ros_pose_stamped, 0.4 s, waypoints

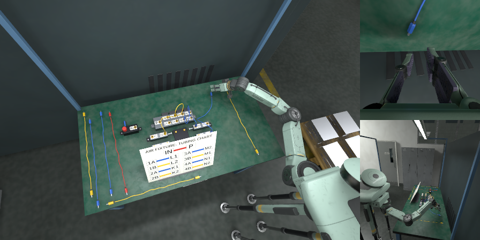R 935 193 108, 54 30 -79, -25 95 19, 27. Base. Camera 277 730 1189, 39 -18 -90, -27 -96 8
pose: {position: {x: 0.9353, y: 0.1927, z: 0.1083}, orientation: {x: -0.090, y: 0.941, z: 0.132, w: 0.299}}
gripper: {position: 0.0270}
base: {forward: 0.0000, left: 0.0000, turn_left: 0.000}

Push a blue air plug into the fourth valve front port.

pose: {position: {x: 0.9359, y: 0.1922, z: 0.0785}, orientation: {x: 0.094, y: 0.918, z: 0.132, w: 0.361}}
base: {forward: -0.0001, left: 0.0000, turn_left: 0.000}
